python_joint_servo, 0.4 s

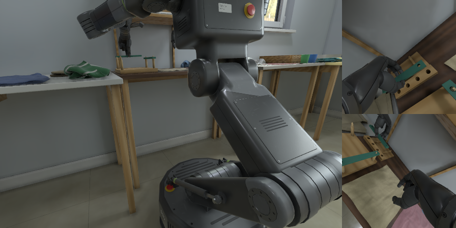R joints 107 40 -86 115 -111 74 -123, 502 -76 931, 0 0 -100, 93 37 0, 18, tips 15 24 124, 15 70 126, 7 44 74, -10 41 66, -21 39 59. L joints 85 37 -62 83 54 -77 36, 660 211 888, 0 0 -100, -100 7 0, 17, tips 15 -30 124, 24 -62 125, 6 -62 125, -10 -43 56, -22 -41 51. Torso joints 185. Base. Camera -510 427 848, 87 -38 -32, -41 -91 -3
right.servo_j([1.870, 0.694, -1.503, 2.015, -1.944, 1.292, -2.138])
right.gripper.move(0.018)
right.move_thumb(0.015, 0.024, 0.124)
right.move_index(0.015, 0.070, 0.126)
right.move_middle(0.007, 0.044, 0.074)
right.move_ring(-0.010, 0.041, 0.066)
right.move_little(-0.021, 0.039, 0.059)
left.servo_j([1.485, 0.651, -1.088, 1.446, 0.943, -1.339, 0.625])
left.gripper.move(0.017)
left.move_thumb(0.015, -0.030, 0.124)
left.move_index(0.024, -0.062, 0.125)
left.move_middle(0.006, -0.062, 0.125)
left.move_ring(-0.010, -0.043, 0.056)
left.move_little(-0.022, -0.041, 0.051)
torso.move(0.185)
base.move(0.000, 0.000, 0.000)

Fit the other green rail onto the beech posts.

right.gripper.move(0.017)
right.move_index(0.016, 0.070, 0.125)
right.move_middle(0.007, 0.043, 0.074)
left.servo_j([1.485, 0.754, -1.035, 1.582, 1.072, -1.366, 0.496])
left.gripper.move(0.002)
left.move_thumb(0.017, -0.050, 0.118)
left.move_index(0.023, -0.054, 0.122)
left.move_middle(0.006, -0.052, 0.121)
left.move_ring(-0.010, -0.044, 0.055)
left.move_little(-0.021, -0.041, 0.051)
